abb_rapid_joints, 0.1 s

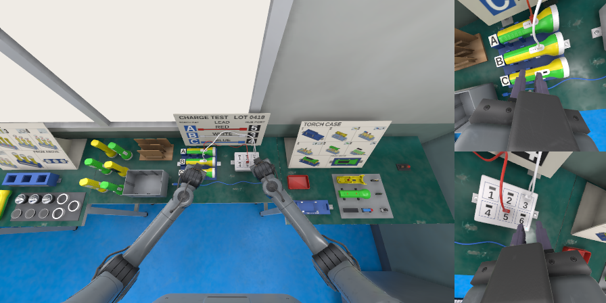R joints 5 13 -34 80 10 -58 -1, 490 -167 895, 43 -9 -90, 41 -87 28, 25. L joints 0 14 -35 88 15 -61 -3, 456 154 912, 43 7 -90, -39 -88 -26, 21. Torso joints 680. Base. Head 0 69. Camera 216 0 1787, 36 0 -93, 0 -100 0
T_ROB_R: MoveAbsJ [5.1,13.3,-34.4,79.5,9.9,-58.0,-1.2], vmax, fine, tool0;
T_ROB_R: g_MoveTo 24.8;
T_ROB_L: MoveAbsJ [-0.3,14.3,-35.5,88.2,15.4,-60.7,-3.4], vmax, fine, tool0;
T_ROB_L: g_MoveTo 21.3;
Set_torso [680.2];
Set_base [0.0,0.0,0.0];
Set_head [0.1,68.8];

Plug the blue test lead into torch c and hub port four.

T_ROB_R: MoveAbsJ [6.8,14.6,-36.4,80.2,7.8,-64.6,-4.5], vmax, fine, tool0;
T_ROB_L: MoveAbsJ [1.4,15.8,-36.4,88.5,12.8,-67.1,-6.8], vmax, fine, tool0;
Set_base [0.0,0.1,0.0];
Set_head [0.3,68.8];
